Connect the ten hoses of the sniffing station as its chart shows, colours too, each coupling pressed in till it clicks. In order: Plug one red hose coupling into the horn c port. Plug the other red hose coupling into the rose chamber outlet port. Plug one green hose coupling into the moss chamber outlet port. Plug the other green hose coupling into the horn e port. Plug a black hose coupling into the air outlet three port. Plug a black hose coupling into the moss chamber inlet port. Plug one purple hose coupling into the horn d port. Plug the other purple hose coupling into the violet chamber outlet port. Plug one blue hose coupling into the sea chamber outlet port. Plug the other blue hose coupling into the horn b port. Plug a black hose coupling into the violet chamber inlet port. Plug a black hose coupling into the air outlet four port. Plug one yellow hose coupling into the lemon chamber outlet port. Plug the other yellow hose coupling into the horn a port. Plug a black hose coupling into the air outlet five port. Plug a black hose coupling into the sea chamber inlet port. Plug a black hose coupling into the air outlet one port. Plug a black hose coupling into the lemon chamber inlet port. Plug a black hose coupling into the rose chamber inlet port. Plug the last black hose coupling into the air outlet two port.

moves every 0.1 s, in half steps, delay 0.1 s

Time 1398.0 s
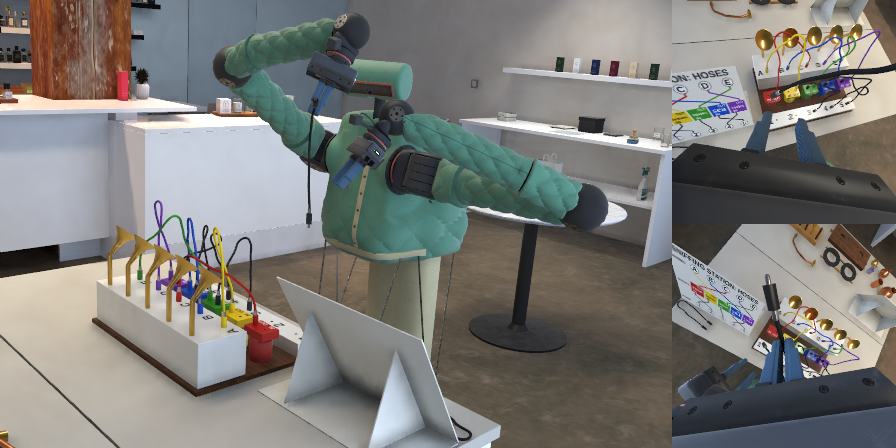C514 R491540674464586463407464507005e430520789 L507583686438576481470500595034e657585684

hold
hold
hold
hold
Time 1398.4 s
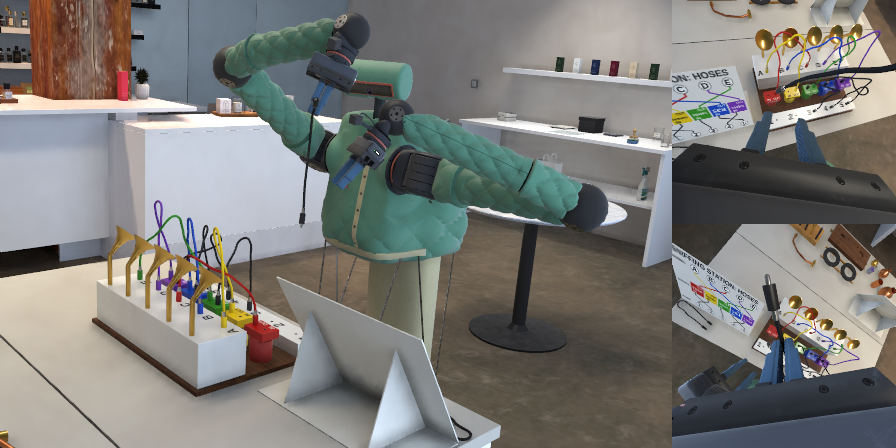C514 R491540674464586463407464507005e430520789 L507583686438576481470500595034e657585684

hold
hold
hold
hold
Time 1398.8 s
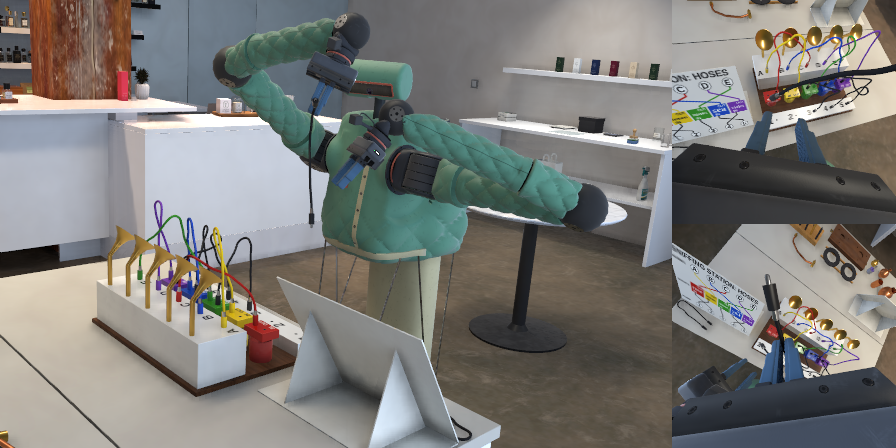C514 R491540674464586463407464507005e430520789 L507583686438576481470500595034e657585684

hold
hold
hold
hold
